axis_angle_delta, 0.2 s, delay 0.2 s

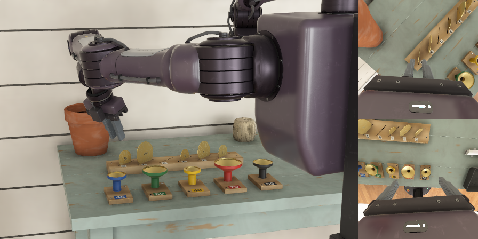R 509 -55 234, 0 0 -100, 0 -100 0, 110. L 691 241 112, 22 -38 -90, -87 -50 0, 20. Camera -846 695 544, 90 -37 -24, -39 -92 0

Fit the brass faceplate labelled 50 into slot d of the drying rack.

right position: 0.0 0.0 0.0; rotation: 0.81 -0.58 -0.10 0.1
left position: -0.1 -1.0 -4.4; rotation: 0.55 0.84 -0.02 0.5
